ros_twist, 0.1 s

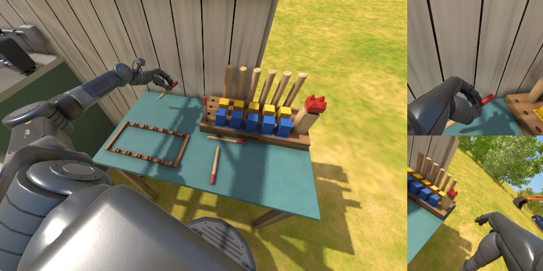R 418 -331 333, 17 5 -98, 95 25 18, 96, tips 15 -12 123, 23 106 124, 6 106 125, -10 40 67, -21 39 60. L 551 519 150, 34 -58 -74, -91 -41 -9, 8, tips 15 -34 124, 24 -57 126, 6 -57 126, -10 -42 56, -22 -42 51. Base. Head 31 50. Camera 89 40 601, 50 33 -80, 51 -86 -3

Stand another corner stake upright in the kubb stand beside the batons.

right_twist: {linear: {x: 0.000, y: 0.000, z: 0.000}, angular: {x: 0.00, y: 0.00, z: 0.00}}
right_gripper: {position: 0.096}
right_thumb: {thumb_x: 0.000, thumb_y: 0.000, thumb_z: 0.000}
right_index: {index_x: 0.000, index_y: 0.000, index_z: 0.000}
right_middle: {middle_x: 0.000, middle_y: 0.000, middle_z: 0.000}
right_ring: {ring_x: 0.000, ring_y: 0.000, ring_z: 0.000}
right_little: {little_x: 0.000, little_y: 0.000, little_z: 0.000}
left_twist: {linear: {x: 0.086, y: -0.154, z: 0.052}, angular: {x: -0.63, y: -0.29, z: 0.14}}
left_gripper: {position: 0.000}
left_thumb: {thumb_x: 0.000, thumb_y: 0.000, thumb_z: 0.000}
left_index: {index_x: 0.000, index_y: 0.000, index_z: 0.000}
left_middle: {middle_x: 0.000, middle_y: 0.000, middle_z: 0.000}
left_ring: {ring_x: 0.000, ring_y: 0.000, ring_z: 0.000}
left_little: {little_x: 0.000, little_y: 0.000, little_z: 0.000}
cmd_vel: {linear: {x: 0.000, y: 0.000}, angular: {z: 0.00}}
head: {pan: 0.00, tilt: 0.00}
